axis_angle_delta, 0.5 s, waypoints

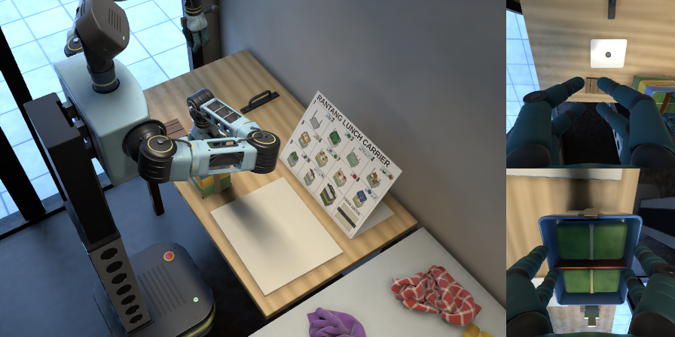R 314 -2 974, 0 0 -100, -100 -1 0, 101, tips 19 -58 131, 19 59 131, -19 51 134, -19 -51 134. L 465 305 1146, 0 0 -100, 2 -100 0, 14, tips 19 15 131, 19 -15 131, -19 -15 131, -19 15 131. Base. Camera -182 -1055 2312, 34 53 -78, 84 -54 0

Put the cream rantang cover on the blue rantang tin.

right position: -0.1 0.0 0.1; gripper: 7.3; thumb: -0.1 1.4 0.0; index: 0.0 -1.4 0.0; middle: 0.0 -0.4 -0.3; ring: 0.0 0.4 -0.3
left position: 0.0 0.0 0.0; rotation: 0.98 -0.18 0.00 0.1; thumb: 0.0 0.0 0.0; index: 0.0 0.0 0.0; middle: 0.0 0.0 0.0; ring: 0.0 0.0 0.0
base: 0.0 0.0 0.0
